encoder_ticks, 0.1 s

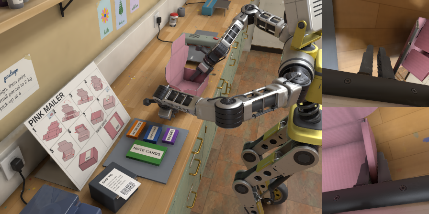R joints 99 31 -114 110 -127 62 -84, 511 -83 29, 58 8 -81, -1 -99 -10, 9. L joints 92 56 -105 81 -53 67 -167, 495 247 32, -1 -56 -83, 0 -83 56, 10. Torso joints 372. Base. Camera 132 1244 862, 31 -74 -60, -92 -39 0
3174,2398,755,3301,599,2751,1093,9,3094,2688,858,2965,1447,2809,145,10,372,0,0,2048

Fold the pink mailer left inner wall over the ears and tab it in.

3182,2364,748,3285,615,2789,1082,8,3123,2688,863,2985,1447,2823,178,25,372,0,0,2048
